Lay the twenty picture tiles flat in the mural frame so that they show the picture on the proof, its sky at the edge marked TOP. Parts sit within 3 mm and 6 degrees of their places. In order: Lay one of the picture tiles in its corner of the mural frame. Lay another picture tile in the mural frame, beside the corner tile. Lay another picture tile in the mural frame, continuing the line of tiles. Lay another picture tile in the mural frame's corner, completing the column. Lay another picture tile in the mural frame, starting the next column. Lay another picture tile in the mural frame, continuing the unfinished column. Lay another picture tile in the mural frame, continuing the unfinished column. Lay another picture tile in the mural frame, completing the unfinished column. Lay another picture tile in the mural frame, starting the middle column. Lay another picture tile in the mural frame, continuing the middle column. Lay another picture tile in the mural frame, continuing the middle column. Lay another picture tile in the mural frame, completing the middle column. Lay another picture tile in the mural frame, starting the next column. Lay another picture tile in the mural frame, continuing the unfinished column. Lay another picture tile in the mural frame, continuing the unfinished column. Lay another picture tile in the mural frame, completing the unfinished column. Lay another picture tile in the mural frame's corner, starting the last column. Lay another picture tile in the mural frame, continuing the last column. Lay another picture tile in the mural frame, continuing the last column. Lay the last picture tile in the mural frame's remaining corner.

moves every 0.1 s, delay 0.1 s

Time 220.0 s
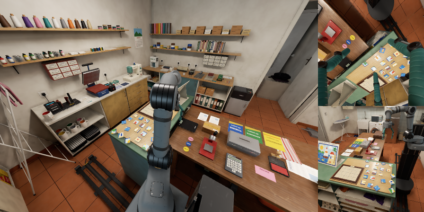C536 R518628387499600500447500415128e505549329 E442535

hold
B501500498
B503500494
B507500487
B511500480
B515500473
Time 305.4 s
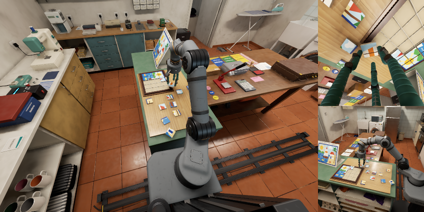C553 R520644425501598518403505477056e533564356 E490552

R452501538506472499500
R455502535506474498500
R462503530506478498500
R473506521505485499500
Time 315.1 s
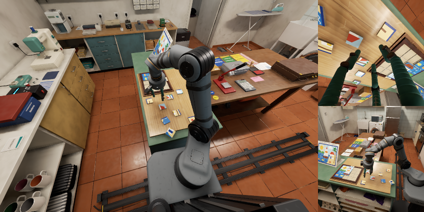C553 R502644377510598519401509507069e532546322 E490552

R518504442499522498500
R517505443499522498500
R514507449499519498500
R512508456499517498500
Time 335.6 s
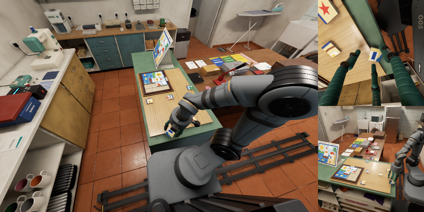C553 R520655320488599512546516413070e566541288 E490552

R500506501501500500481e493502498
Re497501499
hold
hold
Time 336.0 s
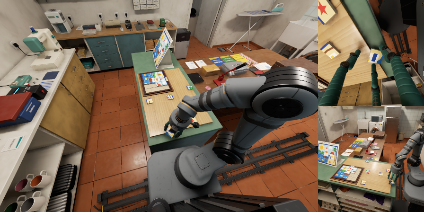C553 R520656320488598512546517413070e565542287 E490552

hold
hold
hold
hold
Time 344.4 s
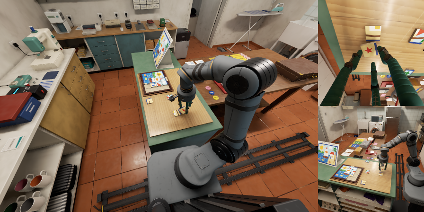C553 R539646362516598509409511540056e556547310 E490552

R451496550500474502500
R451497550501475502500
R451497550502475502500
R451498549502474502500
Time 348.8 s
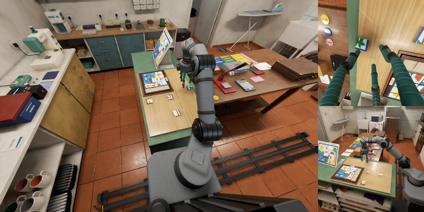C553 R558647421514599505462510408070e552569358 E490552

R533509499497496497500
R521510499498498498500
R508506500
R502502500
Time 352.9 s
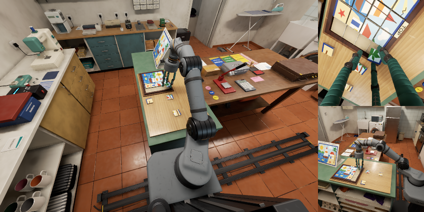C553 R512647417484599495514507599056e536573363 E490552

R492506502498513501500
R497504501499506500500
hold
hold
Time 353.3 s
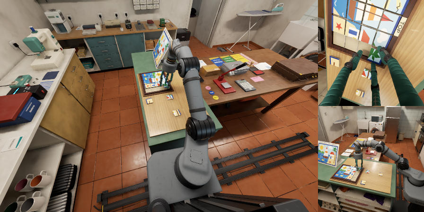C553 R510649418483598495526509596056e536574364 E490552

hold
R500503500501500501500
R501506501502500501500
R501506501
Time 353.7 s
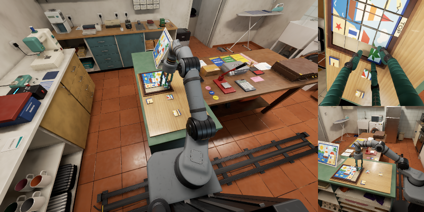C553 R510650418482598496525508596056e536574363 E490552

R500505500500500500510
R500503500500500500508
hold
hold
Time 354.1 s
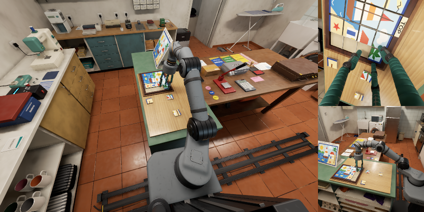C553 R510651418482598497525508596065e537574363 E490552

R500499500500500500505
R500495500
R500490499500499500500
R501489496500496499500
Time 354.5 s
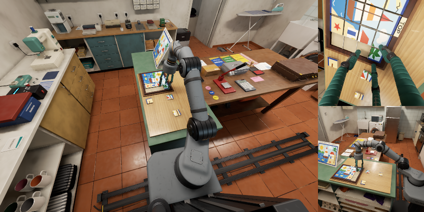C553 R510649418482598497525508597070e537573363 E490552

R502491493500490499500
R505494487500480498500
R508496481500472497500
R508498475499466497500
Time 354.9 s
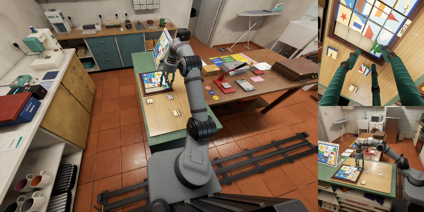C553 R512646413486599493498507600070e536570360 E490552

R509499473499462498500
R509501473498461499500
R510502473496461499500
R509503472495460499500
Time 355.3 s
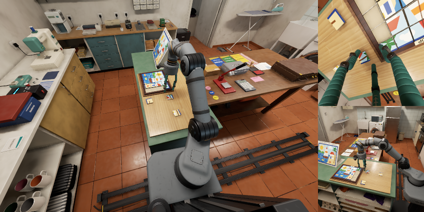C553 R516646402494599485444509582070e537565356 E490552

R509504473495461500500
R508504476495465501500
R508505479495470501500
R505507485495479501500
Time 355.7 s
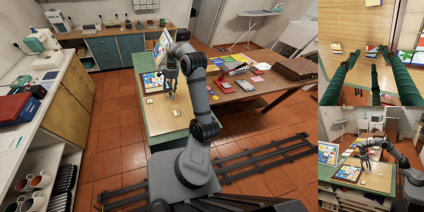C553 R520648391503598479410512542070e536562352 E490552

R503508491496488501500
R502506496498495500500
hold
R500500500500500500500
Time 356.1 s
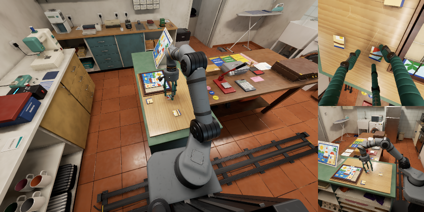C553 R521650389505597476406512531070e536563352 E490552

hold
R499501500
R500506500
R500511499e502506502
R500511500
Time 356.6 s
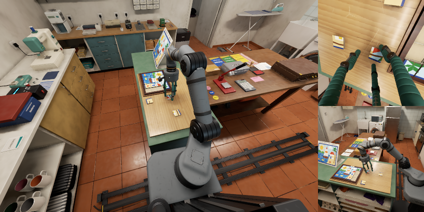C553 R521653389505597476406513531070e537564352 E490552

R500507500500501500481
hold
hold
R500500500
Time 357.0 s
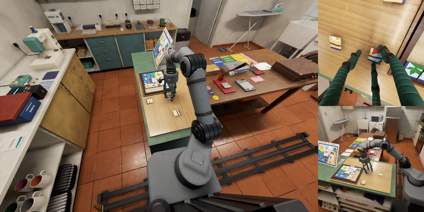C553 R521655389505597476406513532057e537565353 E490552

hold
hold
R500499500
R500493500
R499486501
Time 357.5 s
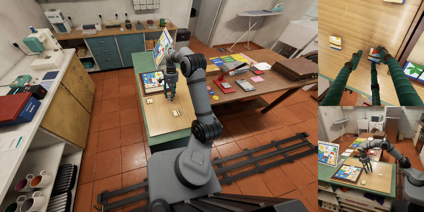C553 R521654388505597476406513532056e537565352 E490552

R497486502501504500500
R494489505502510500500
R489491511503520500500
R484493516503528499500
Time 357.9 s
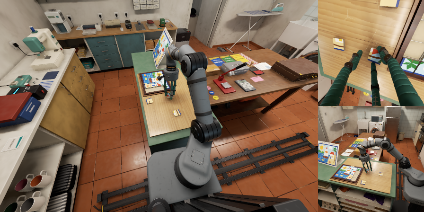C553 R519649390502597478410512542056e536563352 E490552

R480496520503534499500
R479498522503538500500
R479497524503539501500
R479497525502539502500
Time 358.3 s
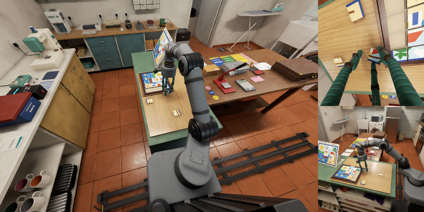C553 R511647399493598482444511582056e534566356 E490552

R479498525501539502500
R480499526500539503500e498511509
R482499524499535503500e498512509
R487501521499530503500
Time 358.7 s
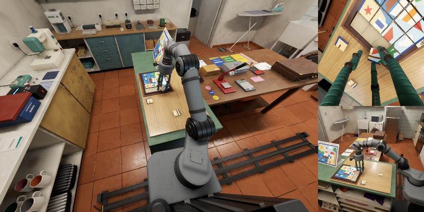C553 R502646409482598489498511599056e532571361 E490552

R490503515499521503500
R494505510500513502500
R498504505
R500501501500502500500
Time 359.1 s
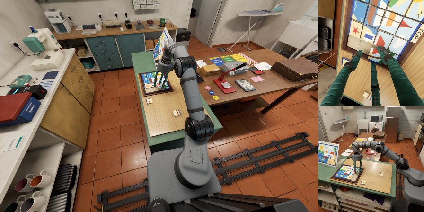C553 R498648415476597493525513596056e531573363 E490552

hold
hold
R500504500
R500508500501500500500
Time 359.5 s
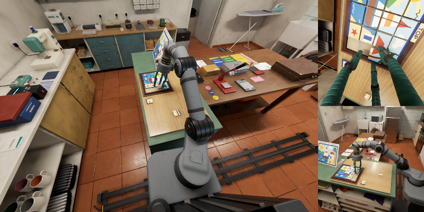C553 R498648415476597493526513596056e531573363 E490552

R500508500
R500505500500500500510
R500503500500500500508
hold
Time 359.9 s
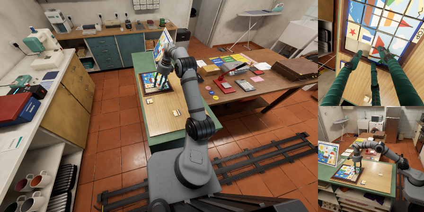C553 R498651415476597494526513596061e532574363 E490552

hold
R500499500500500500506
R500494500
R501489499500499500500
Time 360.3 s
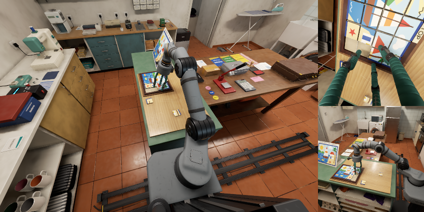C553 R498651415476597494526512596065e532573362 E490552

R504487493501495499500
R508488484501489498500
R515490470502479497500
R522493457502469497500
